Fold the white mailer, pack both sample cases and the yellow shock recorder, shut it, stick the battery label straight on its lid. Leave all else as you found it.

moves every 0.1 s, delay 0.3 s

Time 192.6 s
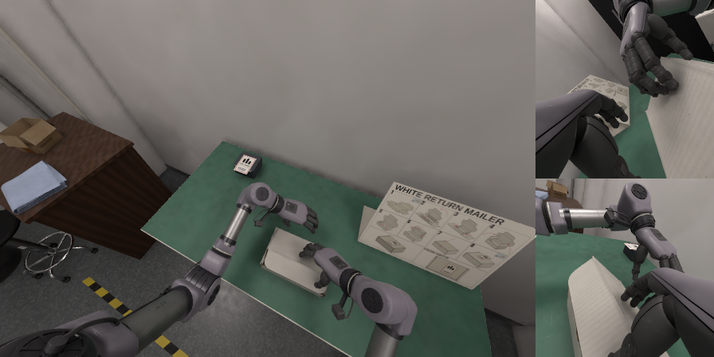C554 R536658276472596499466491594080t515500625i525594626m505595625r485595622l463592608e545655189 L533663313531595495410531530083t515502624i525404625m505405625r485404621l462405607e453647263

Rt500511501i500494501m500496500 L503536490
R500501500501500500500t500500499i500499500m500498500r500498500l500499500 L499525490
R500504500507500497500t500502500i500499500r500496500 L498513494
R499508498514500494500t500505500i500497500m500499500r501493500l501496501
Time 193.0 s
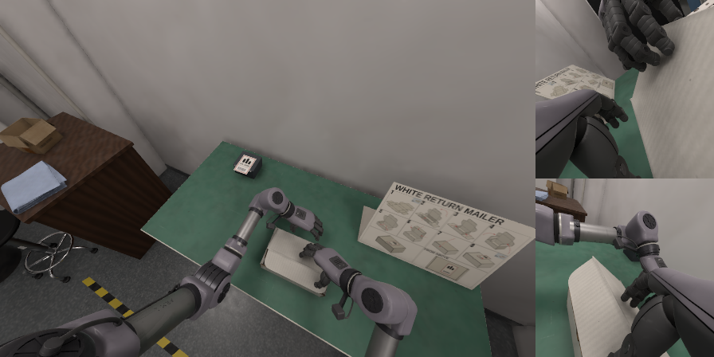C554 R536658276472596499466491594077t515501625i525593626m505593625r485595622l463592608e545655189 L539679311524597490409526533083t515502624i525404625m505405625r485404621l462405607e461645265

R499511496517500492500t499509501i500496500m500498500r500499500l499503499
R499512496518500491500r500495500l500499500 Lt501500500
R500512497518500492500i500496500m500498500r500496500l500499499
R501514497517500493500t499505500m500498500l501497500
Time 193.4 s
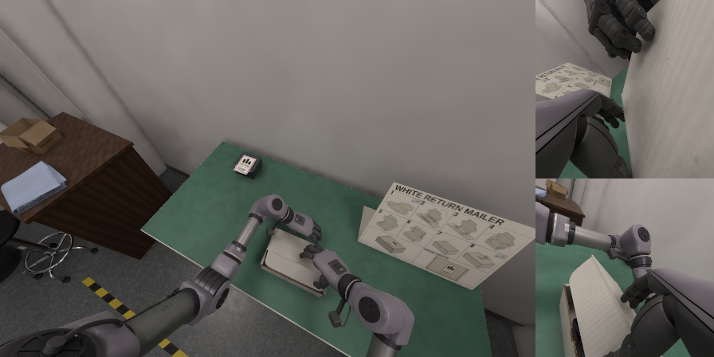C554 R536660277477597511465481592073t516503625i524591626m505591625r485589622l464586610e543655184 L539683309524597491409526533083t514502624i525404625m505405625r485404621l462405607e460646261

R502515496513500494500i500497500r500497500l500500499
R501515495507500496500t498504499i500497500m500498500r500498500l500502498 Lt502500500
R500513495498500501500m500498500r500498500l500502498
R498512496490500505500t498502500m500499500l500500499
